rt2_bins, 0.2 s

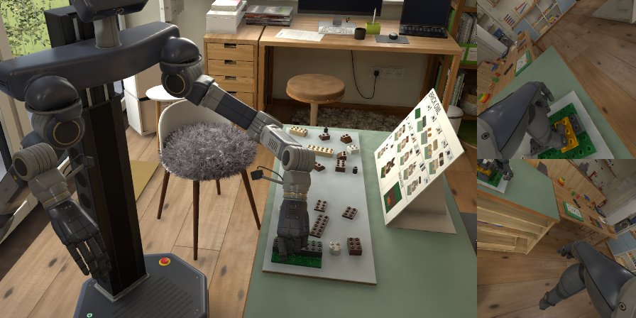R 334 -329 895, 0 0 -100, 100 1 0, 96, tips 15 -12 123, 21 106 124, 4 106 125, -13 107 122, -28 104 102. L 599 50 799, 0 1 -100, -51 86 1, 34, tips 15 -14 109, 15 -81 110, 6 -44 74, -10 -41 65, -22 -39 59. Base. Camera 1083 -692 1601, -56 65 -51, 76 65 0

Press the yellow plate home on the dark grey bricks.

0 128 128 128 128 128 128 0 128 128 128 128 128 128 128 128 128 128 128 128 128 128 128 128 128 122 128 128 128 164 128 128 128 128 128 128 128 128 128 128 128 128 128 128 128 128 128 128
